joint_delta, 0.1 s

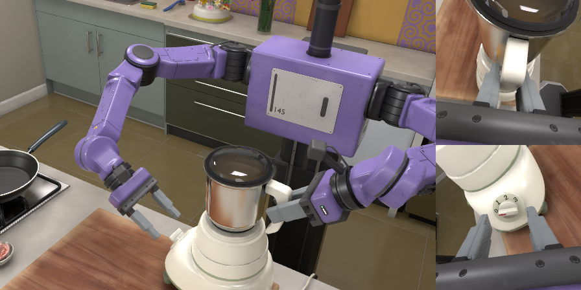R joints 100 39 64 68 144 73 -87, 616 -124 157, -1 83 -55, 93 -20 -32, 52. L joints 105 38 86 65 116 91 -92, 616 119 307, 0 -77 -64, -100 0 0, 26. Torso joints 789. Camera 1216 279 806, -77 -37 -52, -47 88 7

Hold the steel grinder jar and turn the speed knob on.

R478488521508494464526500 L502499500498500502500474 T498
